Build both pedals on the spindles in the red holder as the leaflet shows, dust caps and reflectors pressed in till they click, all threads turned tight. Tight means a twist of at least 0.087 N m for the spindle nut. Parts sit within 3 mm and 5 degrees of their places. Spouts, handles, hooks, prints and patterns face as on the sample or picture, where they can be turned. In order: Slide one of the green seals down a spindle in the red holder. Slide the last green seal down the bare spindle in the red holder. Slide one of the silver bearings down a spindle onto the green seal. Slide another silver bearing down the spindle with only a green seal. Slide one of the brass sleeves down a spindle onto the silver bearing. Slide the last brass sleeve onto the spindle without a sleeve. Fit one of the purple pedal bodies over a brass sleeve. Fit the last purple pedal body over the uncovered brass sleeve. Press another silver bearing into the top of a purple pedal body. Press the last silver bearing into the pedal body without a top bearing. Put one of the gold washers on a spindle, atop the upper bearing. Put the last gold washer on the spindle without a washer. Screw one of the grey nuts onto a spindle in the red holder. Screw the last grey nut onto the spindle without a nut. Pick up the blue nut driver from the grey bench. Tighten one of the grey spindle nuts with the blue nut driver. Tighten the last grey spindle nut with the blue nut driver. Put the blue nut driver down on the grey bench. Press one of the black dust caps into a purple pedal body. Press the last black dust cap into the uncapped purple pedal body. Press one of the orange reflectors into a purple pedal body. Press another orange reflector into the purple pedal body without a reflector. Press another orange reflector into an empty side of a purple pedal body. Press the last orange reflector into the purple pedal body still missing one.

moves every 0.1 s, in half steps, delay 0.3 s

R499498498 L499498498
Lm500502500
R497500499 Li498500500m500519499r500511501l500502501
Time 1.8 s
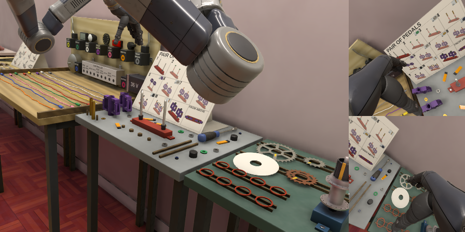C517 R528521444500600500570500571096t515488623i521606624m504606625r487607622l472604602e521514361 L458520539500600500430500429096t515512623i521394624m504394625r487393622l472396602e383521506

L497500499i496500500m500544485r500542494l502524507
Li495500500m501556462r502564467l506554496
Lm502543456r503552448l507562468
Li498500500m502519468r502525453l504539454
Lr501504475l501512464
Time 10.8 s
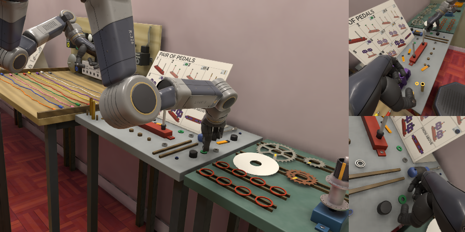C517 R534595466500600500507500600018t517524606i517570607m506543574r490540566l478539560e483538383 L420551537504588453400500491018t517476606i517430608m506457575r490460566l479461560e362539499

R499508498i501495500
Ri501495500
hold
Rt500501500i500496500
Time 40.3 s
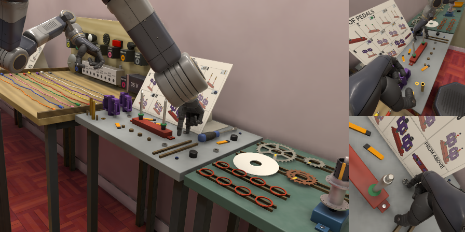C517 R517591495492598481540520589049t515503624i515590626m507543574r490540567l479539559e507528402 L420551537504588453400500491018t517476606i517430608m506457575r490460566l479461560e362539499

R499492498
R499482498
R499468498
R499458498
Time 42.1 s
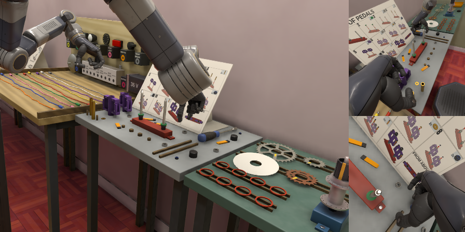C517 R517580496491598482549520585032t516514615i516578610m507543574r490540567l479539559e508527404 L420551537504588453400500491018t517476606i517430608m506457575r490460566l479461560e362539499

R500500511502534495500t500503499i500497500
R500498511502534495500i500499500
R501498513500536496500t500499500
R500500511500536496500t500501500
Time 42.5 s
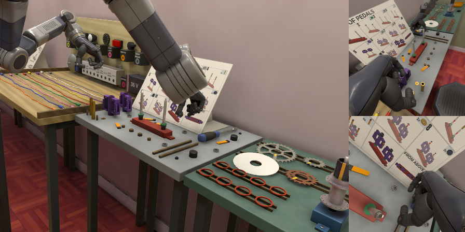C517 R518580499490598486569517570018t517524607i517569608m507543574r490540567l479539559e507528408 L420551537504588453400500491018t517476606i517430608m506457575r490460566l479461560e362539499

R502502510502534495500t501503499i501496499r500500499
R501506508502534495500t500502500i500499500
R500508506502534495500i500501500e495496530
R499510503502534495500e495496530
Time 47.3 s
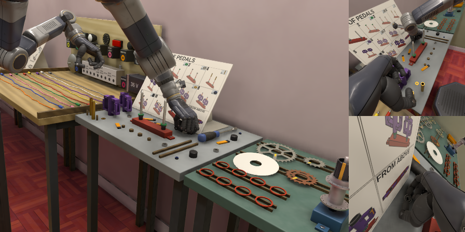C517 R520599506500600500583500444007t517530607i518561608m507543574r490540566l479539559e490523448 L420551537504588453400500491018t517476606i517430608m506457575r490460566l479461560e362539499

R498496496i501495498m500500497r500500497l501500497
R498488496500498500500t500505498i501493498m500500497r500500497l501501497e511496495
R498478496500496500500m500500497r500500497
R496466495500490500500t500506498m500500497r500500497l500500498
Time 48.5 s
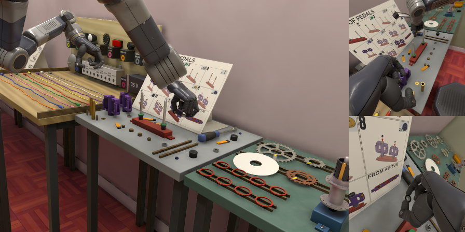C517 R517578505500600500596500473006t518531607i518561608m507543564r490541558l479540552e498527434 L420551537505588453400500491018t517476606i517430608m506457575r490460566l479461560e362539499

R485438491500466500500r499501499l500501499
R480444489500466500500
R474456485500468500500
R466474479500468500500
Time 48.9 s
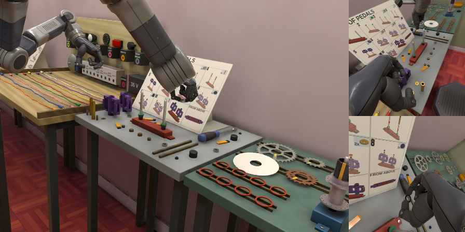C517 R514564503500600500600500498006t518531607i518561608m507544563r490541557l478541551e503526428 L420551537504588453400500491018t517476606i517430608m506457575r490460566l479461560e362539499

R459490478500468500500
R456504477500470500500e498510468
R459512478500476500500
R472512484501482502500
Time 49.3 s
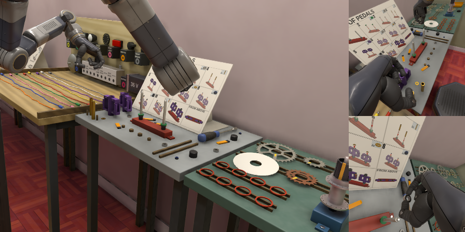C517 R507558500500600500597499523006t518531607i518561608m507544563r490542556l478542551e504528421 L420551537504588453400500491018t517476606i517430608m506457575r490460566l479461560e362539499

R483508490501488502500
R491504495
hold
hold
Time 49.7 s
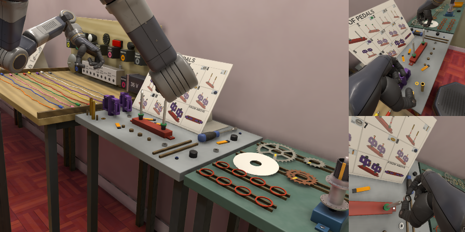C517 R500560497500600501593500537006t518531607i518561608m507544563r490542556l478542551e503530416 L420551537504588453400500491018t517476606i517430608m506457575r490460566l479461560e362539499

R499502498497500499500i502492496m500501500r500501499
R497506499497500497500t500507497
R498510501
R498516501499500498500i501492495
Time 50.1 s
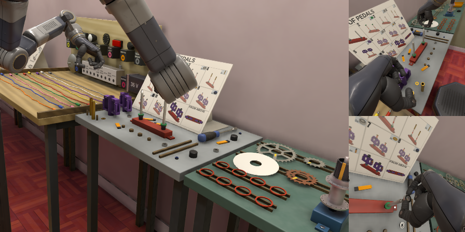C517 R500560497500600500593500537006t518531607i518561608m507545563r490542556l478542551e503530416 L420551537504588453400500491018t517476606i517430608m506457575r490460566l479461560e362539499

R499518498499500498500
R499518498
R499516498
R498514496
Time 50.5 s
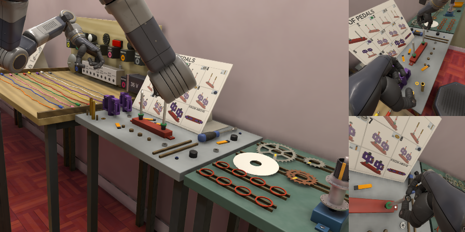C517 R499564497502600499593499537007t518531607i518561608m507545563r490543556l478542551e502531416 L420551537504588453400500491018t517476606i517430608m506457575r490460566l479461560e362539499

R499510498
R501506497
hold
hold
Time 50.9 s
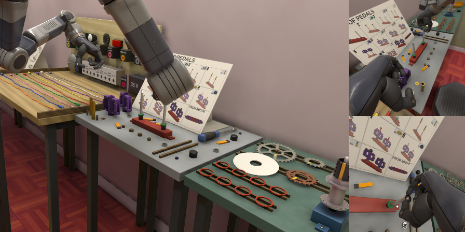C517 R499567497502600499593499537007t518531607i518561608m507545563r490543556l478542551e501532415 L420551537504588453400500491018t517476606i517430608m506457575r490460566l479461560e362539499

hold
R501508497505500502500
R501518497513500505500e492510469
R500530496523500510500e483516447
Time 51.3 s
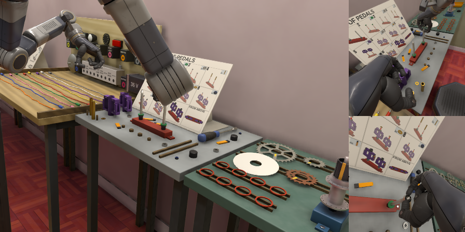C517 R499567497502600499593499537007t518531607i518561608m507545563r490543556l478542551e501532415 L420551537504588453400500491018t517476606i517430608m506457575r490460566l479461560e362539499

R502538495529500512500
R500542496529500514500
R501542497529500512500
R501542497528500510500
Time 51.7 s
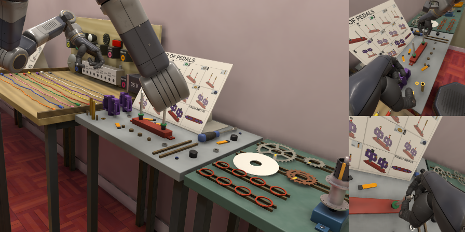C517 R499574497495599514593499537007t518531607i518561608m507545563r490543556l478542551e497535404 L420551537505588453400500491018t517476606i517430608m506457575r490460566l479461560e362539499

R499542498523500510500
R499538498
R499532498503500503500
R499520498
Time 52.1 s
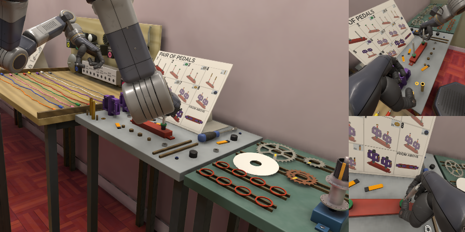C517 R499583498487593533593500537007t518531607i518560607m507545563r490543556l478542551e490537392 L420551537504588453400500491018t517476606i517430608m506457575r490460566l479461560e362539499

R499510498
hold
R500506496500500500500
R501504497
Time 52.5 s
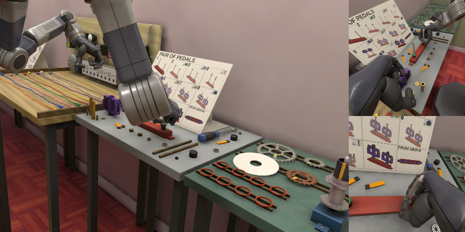C517 R499587498486593535593500537007t518531607i518560607m507545563r490543556l478542551e489538391 L420551537504588453400500491018t517476606i517430608m506457575r490460566l479461560e362539499

hold
hold
R501502497t499506498i501494498
R501500497t499502499i500498499
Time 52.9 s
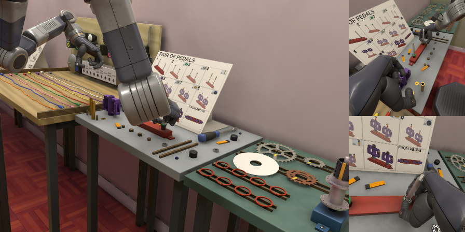C517 R499588498486593535593500537007t518531607i518561607m507545563r490543556l478542551e489538391 L420551537504588453400500491018t517476606i517430608m506457575r490460566l479461560e362539499

Rt500499500i500501500
R500498496t500497500i500502500
R502492495t500496500i500504500
R503484492t500499500i500501500
R503476486499498498500t499497500i499505500m500499503r500499502l500499502
R502474478497496497500t499497500m500498507r500499503l500499503
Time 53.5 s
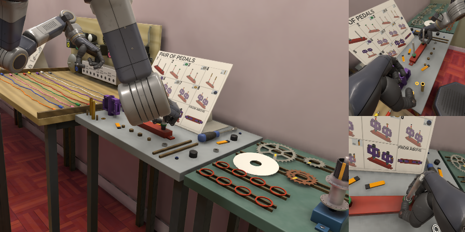C517 R499587498486593535593500537009t518529607i518562607m507545563r490543556l478542551e490537391 L420551537504588453400500491018t517476606i517430608m506457575r490460566l479461560e362539499

R504482468491494495500m500498507r500498507l501498506
R506492461486490493500i500502501m500499507r500500505l500499504
R505506455481486490500m500500505r500499503e538474482
R503518449478482489500i500501500r500500502l500500502
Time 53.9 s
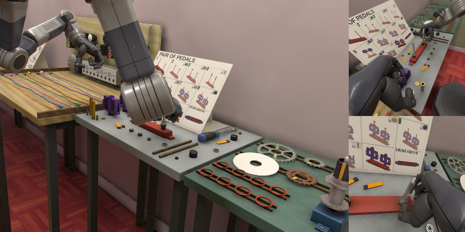C517 R500583494487594533592499539014t518526607i517567607m507544567r490542558l478541553e493535388 L420551537504588453400500491018t517476606i517430608m506457575r490460566l479461560e362539499

R503526449478480488500r500500502
R501526450478482488500r500500502
R500524452479484487500r500500502l501500501
R501520461483486490500l501500501
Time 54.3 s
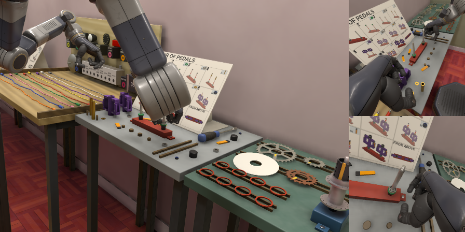C517 R501585484491598518587499549016t517525607i517568608m507543573r490541563l478540557e500529384 L420551537504588453400500491018t517476606i517430608m506457575r490460566l479461560e362539499

R501514471486490493500r500500502
R501510480491492495500l500499501
hold
hold
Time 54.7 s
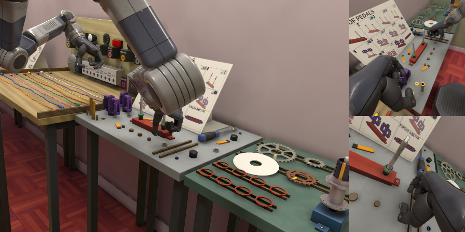C517 R502590474499600503581499559016t517525607i517568607m507543574r490541565l479540558e504526382 L420551537504588453400500491018t517476606i517430608m506457575r490460566l479461560e362539499

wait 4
R497500499
hold
hold
hold
R499506498
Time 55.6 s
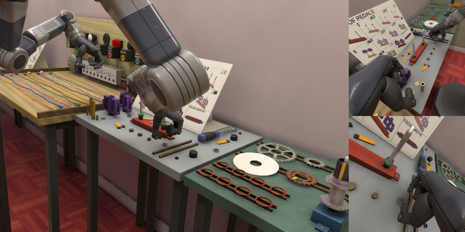C517 R502591473500600500579500561016t517525607i517568607m507543574r490541566l478539559e505525382 L420551537504588453400500491018t517476606i517430608m506457575r490460566l479461560e362539499

R499514498
R497522499
R497526499
R497524499
R499518498t500505499i500496500
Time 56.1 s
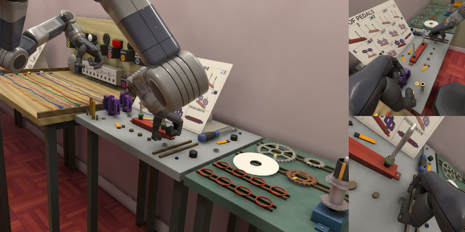C517 R502594473500600500579500561016t517525607i517568607m507543574r490541566l478539559e504526382 L420551537504588453400500491018t517476606i517430608m506457575r490460566l479461560e362539499

R499512498i500495500
R501508497t500505500
Ri500496500
R499502498498500501500i500496501
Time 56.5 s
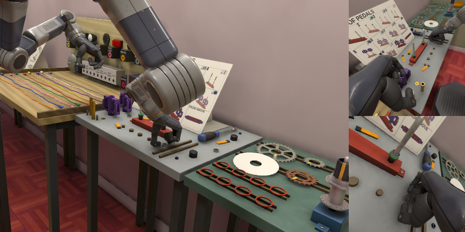C517 R501598473500600500579500561013t517527606i517567607m507543574r490541566l478539559e503527383 L420551537504588453400500491018t517476606i517430608m506457575r490460566l479461560e362539499

Rt500501500i500496501
Rt500503500i500496501
Rt500500499i500499499
R497504497t501503498i501498498m500500498r500500498l501500499
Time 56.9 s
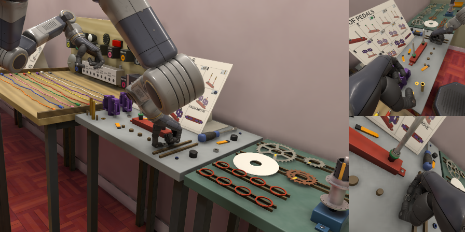C517 R502599473500600500579500561007t517530607i518562607m507543574r490541566l478539559e503527383 L420551537504588453400500491018t517476606i517430608m506457575r490460566l479461560e362539499

Rt501505497i501495497m500500497r500500497l501501497
R497500497
R497496499m500500497r500500497
R497486499i501494498m500500497r500500497l500500498
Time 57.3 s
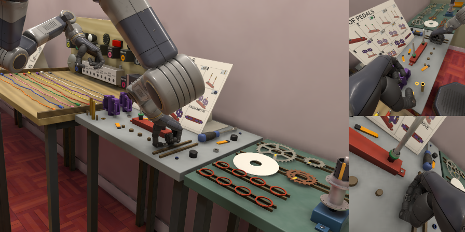C517 R502599473500600500579500561006t518531606i518561606m507543573r490541565l479539559e503527383 L420551537504588453400500491018t517476606i517430608m506457575r490460566l479461560e362539499

R498470501m500500497l500500498
R497452503500496500500m500500497r500500497l500500498
R494434507500494500500m500500497l501501498
R493416509500492500500e524482505
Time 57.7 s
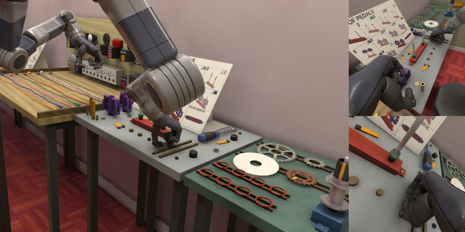C517 R501597473500600500579500561006t518532606i518561607m507543569r490541562l479540556e504527383 L420551537504588453400500491018t517476606i517430608m506457575r490460566l479461560e362539499

R492406512500492500500m500500497r500501497l500501498e525482509
R492402512500492500500e523484514
R491402515500490500500
R485414526500490500500m500501499r500501498l500501499
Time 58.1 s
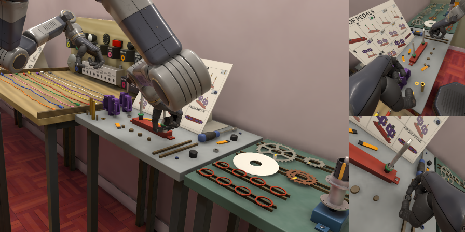C517 R500581475500600500576500565006t518532606i518561607m507543566r490541559l479541553e508523383 L420551537504588453400500491018t517476606i517430608m506457575r490460566l479461560e362539499

R477432538500490500500
R468454554500490500500
R462474570500490500500e506508593
R455490581500492500500e500502601
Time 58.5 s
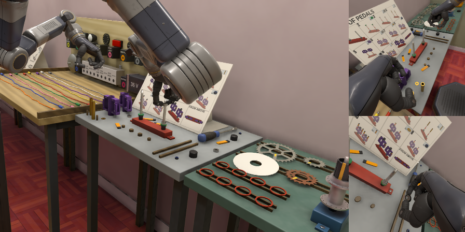C517 R498561480500600500571500570006t518532606i518561607m507544563r490542557l478542552e512522391 L420551537504588453400500491018t517476606i517430608m506457575r490460566l479461560e362539499

R453498586502492499500e494498602
R449506588502490499500e488494598
R451510585502490499500e483492591
R456512576502492499500e482488578
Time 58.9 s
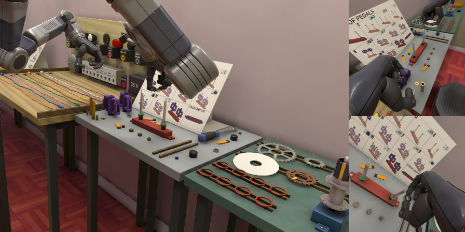C517 R489557496500600499566501575006t518532606i518561607m507544563r490542556l478542551e512523413 L420550537504588453400500491018t517476606i517430608m506457575r490460566l479461560e362539499

R464512565502492499500e483488563
R473510546e487492542
R484506528503498501500
R494502511503498501500
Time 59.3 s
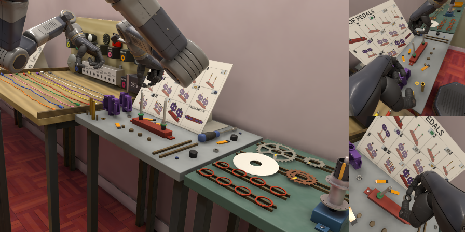C517 R479559514500600499561500579006t518532606i518561607m507544563r490542556l478542551e508521431 L420551537504588453400500491018t517476606i517430608m506457575r490460566l479461560e362539499

hold
R500498496
hold
hold
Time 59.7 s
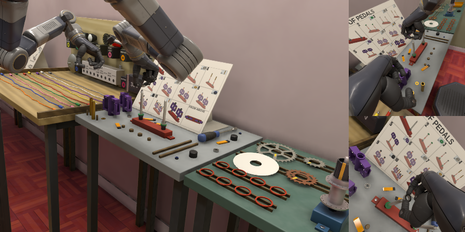C517 R476560520500600500559500581006t518532606i518561607m507544563r490542556l478542551e506520434 L420551537504588453400500491018t517476606i517430608m506457575r490460566l479461560e362539499

hold
R501500497
R503500497
hold
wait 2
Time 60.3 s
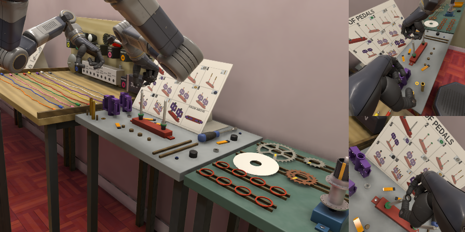C517 R476560520500600500559500581006t518532606i518561607m507544563r490542556l478542551e506520434 L420551537504588453400500491018t517476606i517430608m506457575r490460566l479461560e362539499

R498500496t499505498i501492497r499501500
R497504497
R497510499501500502500t499506497i502491496
R497516499t500507497
R499518498
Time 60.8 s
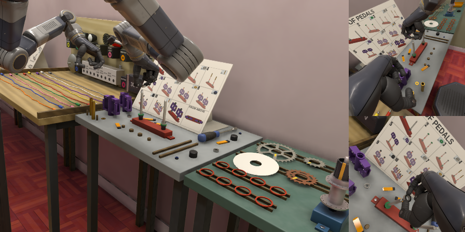C517 R476561519500600500559500581006t518532606i518561608m507544563r490543556l478542551e506521434 L420551537504588453400500491018t517476606i517430608m506457575r490460566l479461560e362539499

R500518496
R500516496
R501512497
R499508498
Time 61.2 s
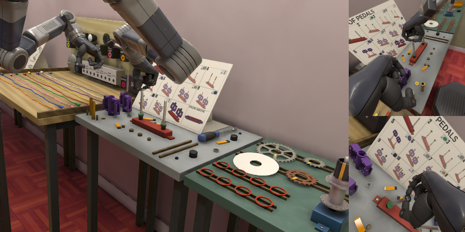C517 R476565520499600500559500581006t517532606i519561608m507544563r490543556l478542551e505522433 L420551537504588453400500491018t517476606i517430608m506457575r490460566l479461560e362539499

R499506498
hold
hold
hold
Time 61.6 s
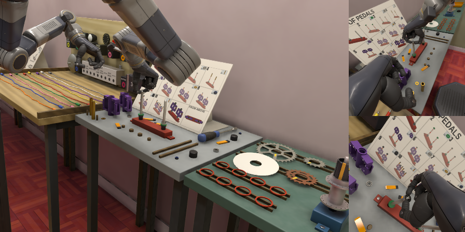C517 R476567520499600500559500581006t517532607i519561608m507544563r490543556l478542551e505523432 L420551537504588453400500491018t517476606i517430608m506457575r490460566l479461560e362539499

hold
R501508497502500506500
R501518497507500512500
R500530496514500518500e499520455
R502538495518500523500e496526443
R502542495519500525500e489530437
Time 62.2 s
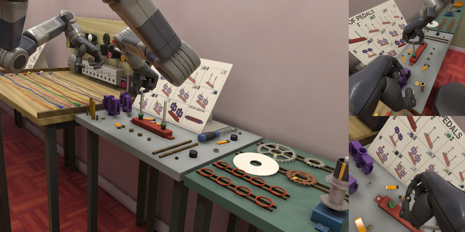C517 R476569520496600502559501581006t517532607i519561608m507544563r490543556l478542551e505524429 L420551537504588453400500491018t517476606i517430608m506457575r490460566l479461560e362539499

R502544495521500524500e483528442
R500542496517500521500
R500540496513500516500
R501538497508500510500
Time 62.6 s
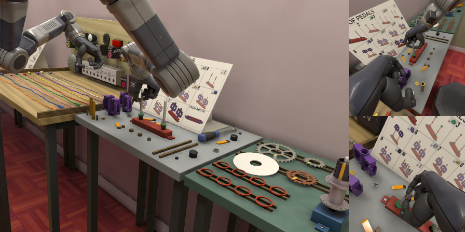C517 R475577520479597514559501581006t517532607i519561608m507544563r490543556l478542551e503530417 L420551537504588453400500491018t517476606i517430608m506457575r490460566l479461560e362539499

R501532497
R498520496
R498512496
hold
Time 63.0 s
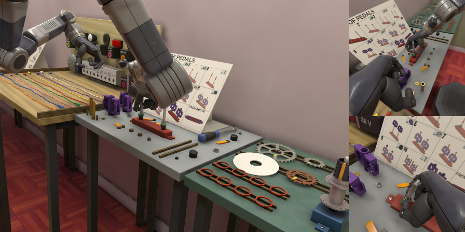C517 R475585520470593522559500581006t517532607i519561608m507544563r490543556l478542551e499533412 L420551537504588453400500491018t517476606i517430608m506457575r490460566l479461560e362539499

hold
R501498497t501505498i501493497
Rt500502499i500498499
Rt500499500i500501500
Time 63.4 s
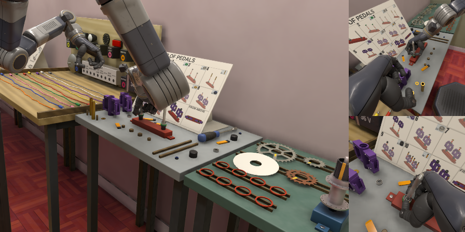C517 R475588520470593522559500581006t517532606i519561608m507544563r490543556l478542551e498534411 L420551537504588453400500491018t517476606i517430608m506457575r490460566l479461560e362539499

R501496497t500497500i500502500
R502490495t500496501i500503500
R506480493t499500500i500500499
R508464493t499497500i499504500m500499504r500498502l500499501e517488499
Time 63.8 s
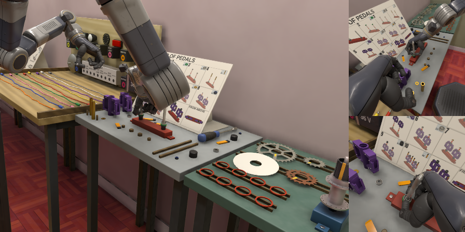C517 R475587520470593522559500581007t518531607i519562608m507544563r490543556l478542551e499534411 L420551537504588453400500491018t517476606i517430608m506457575r490460566l479461560e362539499

R510446492t500498499m500499507r500499504l501498505e524484501
R510428492497500499500i499503500m500498507r501497505l500499503e528480504
R503414492497500497500m499500506r500499506l501498505e529478512
R490412496498500496500m499500504l500499504e525478524
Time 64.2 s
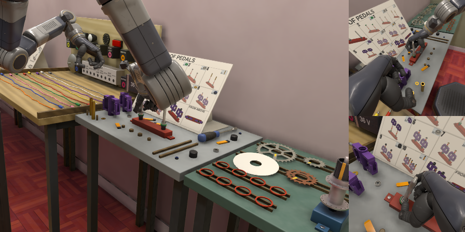C517 R476582519470593522559500581011t517528607i518565608m507544565r490542557l478542552e502532410 L420551537504588453400500491018t517476606i517430608m506457575r490460566l479461560e362539499

R474422500498500496500m500501503r500501503e517480536
R452442504497500497500r500500502
R431462506497500497500r500500502l501500501
R413480510498500496500m500500501
